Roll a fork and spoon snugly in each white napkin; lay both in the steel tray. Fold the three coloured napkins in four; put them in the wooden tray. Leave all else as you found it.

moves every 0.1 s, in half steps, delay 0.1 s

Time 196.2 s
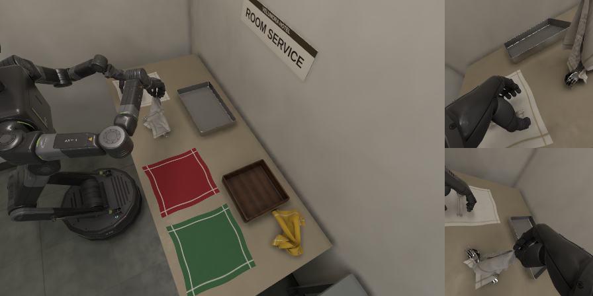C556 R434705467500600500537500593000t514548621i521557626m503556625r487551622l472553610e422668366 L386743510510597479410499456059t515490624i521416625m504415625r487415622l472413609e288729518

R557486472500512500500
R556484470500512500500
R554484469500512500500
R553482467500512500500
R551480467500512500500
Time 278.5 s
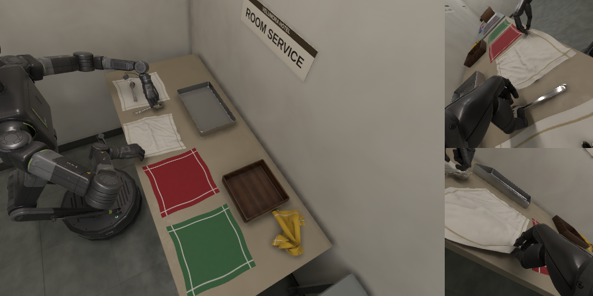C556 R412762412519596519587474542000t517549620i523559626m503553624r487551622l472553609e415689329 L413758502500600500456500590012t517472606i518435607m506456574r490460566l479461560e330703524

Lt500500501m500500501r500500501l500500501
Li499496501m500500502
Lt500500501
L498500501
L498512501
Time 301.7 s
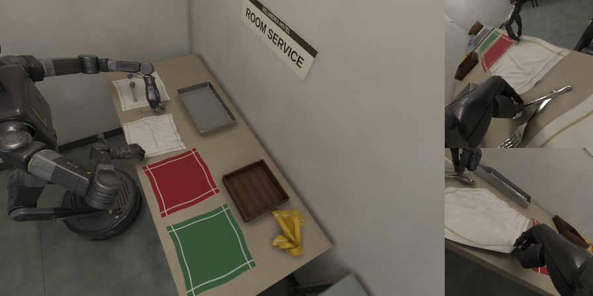C556 R412762412519596519587474542000t517549620i523559626m503553624r487551622l472553609e415689329 L417758499500600500474500596000t515459625i516447626m506456574r490459566l479461559e338703519

L499500498t500498499i500502499r500501500l500500499
L499502498t500506500i499495500m500500501l500500501
L500506500t500513500i499489500r500500501
L498510501
L498514501
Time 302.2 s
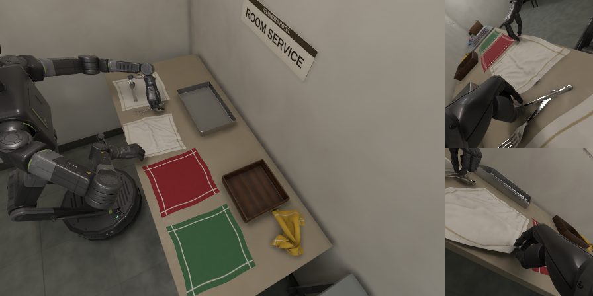C556 R412762412519596519587474542000t517549620i523559626m503553624r487551622l472553609e414689329 L417759499500600500474500597003t515466624i516440625m507456574r490460566l478461559e338703518

L498514499
L498512499
L498508499
L500504500
L500500500
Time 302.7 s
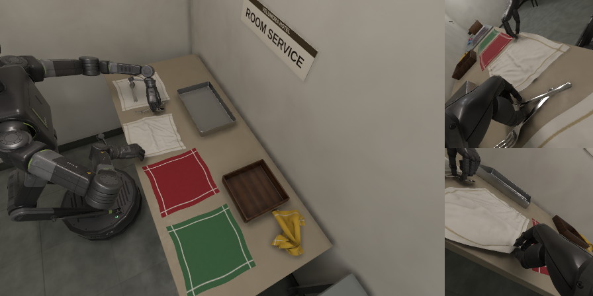C556 R412762412519596519587474542000t517549620i523559626m503553624r487551622l472553609e415689329 L417762499500600500474500596010t515471624i515436625m507456574r490460566l478461559e338705517

hold
Lt500498500i500501500
Lt500496499i500503499
Lt500499500i500501500
Lt500496500i500504500
hold
Lt500496500i500505500
Lt500496500i501505500
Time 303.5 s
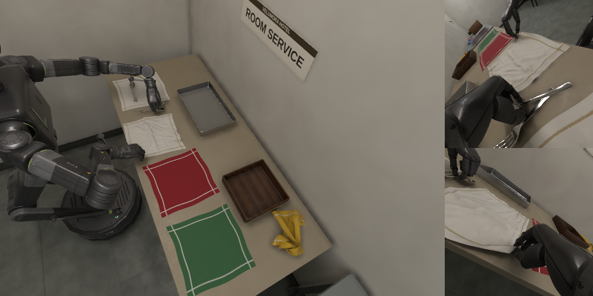C556 R412762412519596519587474542000t517549620i523559626m503553624r487551622l472553609e414689329 L417763499500600500474500597003t515466624i516441625m507456574r490460566l478461559e338705517

Lt500496500i501505500
Lt500496500i501505500
Lt500500499i500502500
Lt500496498i500505498m500500499r500500499l501500499
Lt501493498i501507497m500500497r500500497l501500497
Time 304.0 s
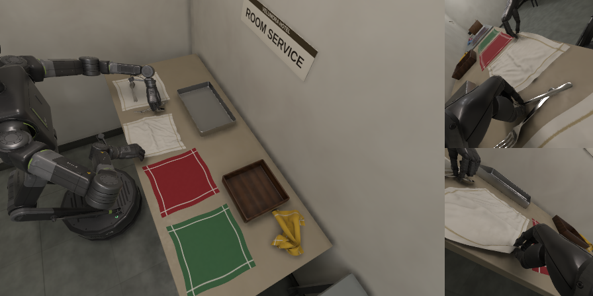C556 R412762412519596519587474542000t517549620i523559626m503553624r487551622l472553609e415689329 L417763499500600500474500596000t515464624i516445626m507456574r490460566l478461559e338705517

hold
Lm500500497r500500497l501500497
Lt501493498m500500497r500500497l500500498
Lm500500497l500500498
Lm500500497r500500497l500499498
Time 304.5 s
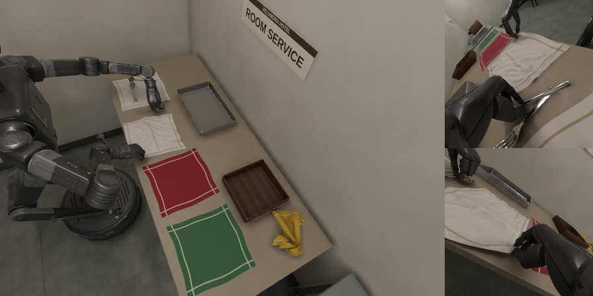C556 R412762412519596519587474542000t517549620i523559626m503553624r487551622l472553609e415689329 L417763499500600500474500596000t515463624i516446625m507456570r490460562l479461555e338705517

hold
Lm500500497r500499498l500499498
hold
hold
L498494499m500499498r500499499l500499499
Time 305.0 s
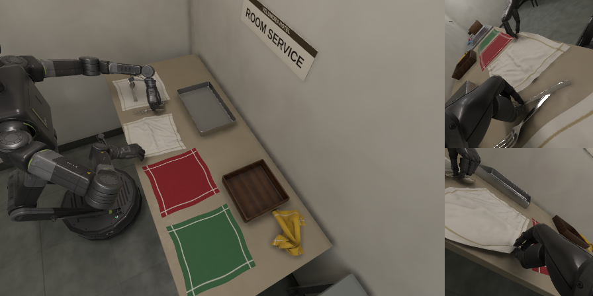C556 R412762412519596519587474542000t517549620i523559626m503553624r487551622l472553609e415689329 L417763499500600500474500596000t515462624i517446625m507456566r490459559l479460553e338705517

L498490499
L498486501
L498486501
L498484501
L498484499
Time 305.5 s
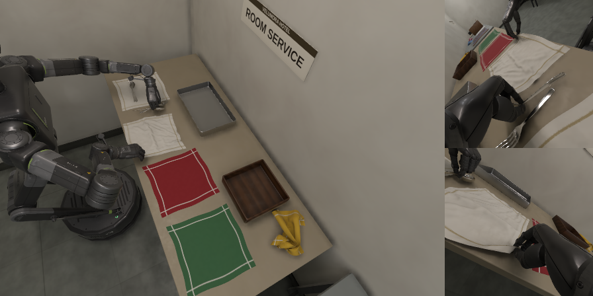C556 R412762412519596519587474542000t517549620i523559626m503553624r487551622l472553609e414689329 L417761499500600500474500597000t515461624i517447625m507455564r490458558l478459552e338704518

L498484501
L498486501
L500488500
L498492499
L498494499
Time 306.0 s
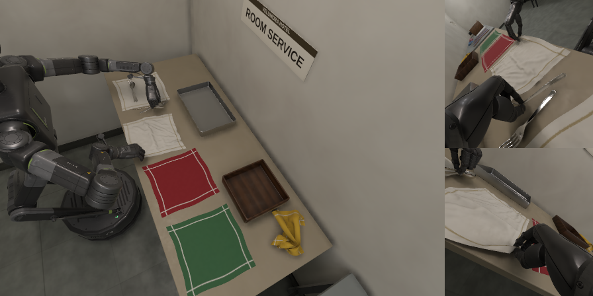C556 R412762412519596519587474542000t517549620i523559626m503553624r487551622l472553609e414689329 L417757499500600500474500596000t515461624i517447625m507455564r490458558l478459552e338703518

hold
hold
L501498496
L501498489
L502498483502494499500
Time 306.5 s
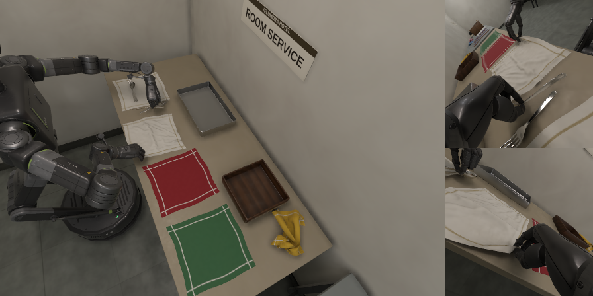C556 R412762412519596519587474542000t517549620i523559626m503553624r487551622l472553609e414689329 L417757498500600500474500596000t515461624i517447625m507455564r490458558l478459552e338703518

L502498479502486499500
L504496476500476500500
L505496474500466500500
L504496470500462500500
L502498470500462500500e477504515
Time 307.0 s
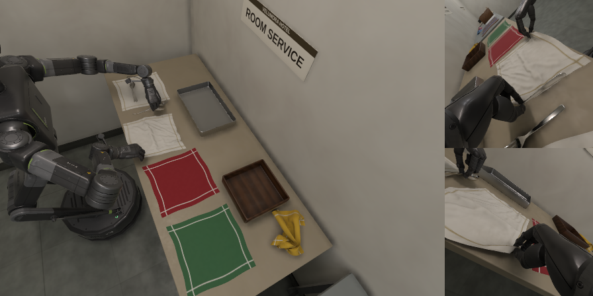C556 R412762412519596519587474542000t517549620i523559626m503553624r487551622l472553609e414689329 L419757492500600501455499589000t515461624i517447625m507455564r490458558l478459552e335705520

L504496470499462498500e481500514
L504496470499464498500
L502496468499462498500
L502498470500462500500
L502498470500462500500
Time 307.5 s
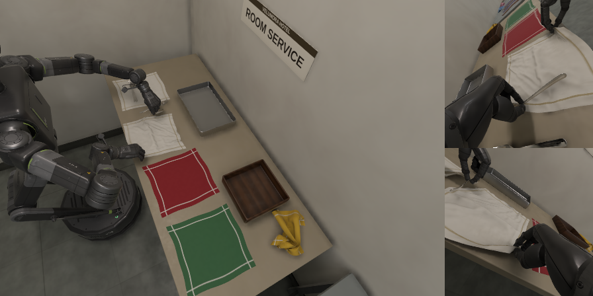C556 R412762412519596519587474542000t517549620i523559626m503553624r487551622l472553609e415689329 L420757484500600501428500569000t515461624i517447625m507455564r490458558l478459552e330706523

L502498468500462500500
L500498469499462498500
L500496469498462499500
L500496469498462501500
L499498467500462500500
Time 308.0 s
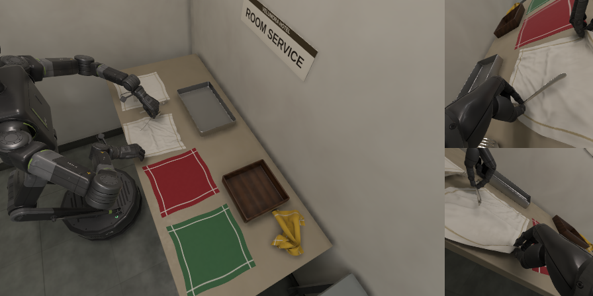C556 R412762412519596519587475542000t517549620i523559626m503553624r487551622l472553609e415689329 L420757476500600500409500541000t515461624i517447625m507455564r490458558l478459552e329708522

L498498469502464499500
L498498469500462500500
L498498471500462500500e517516479
L498498469500462500500e520516476
L498498471500462500500e521518471
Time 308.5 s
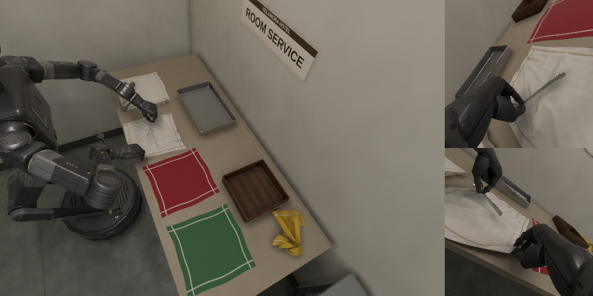C556 R412762412519596519587475542000t517549620i523559626m503553624r487551622l472553609e415689329 L421757468500600501400500508000t515461624i517447625m507455564r490458558l478459552e332713517

L496498470500462500500
L496498470500462500500
L496498470499464498500
L496498470499464498500
L494500471500464500500
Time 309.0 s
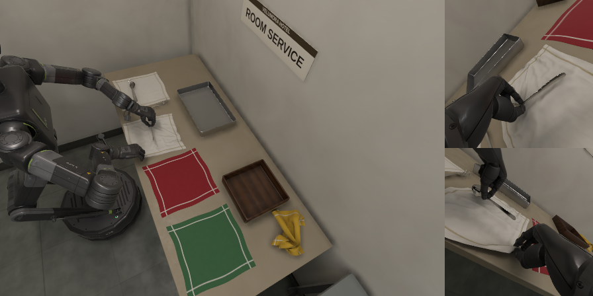C556 R412762412519596519587474542000t517549620i523559626m503553624r487551622l472553609e415689329 L420757460501600500404501474000t515461624i517447625m507455564r490458558l478459552e337718508

L495500474502472501500
L494498479502482501500
L496498485500492500500
L495500489
L496508495
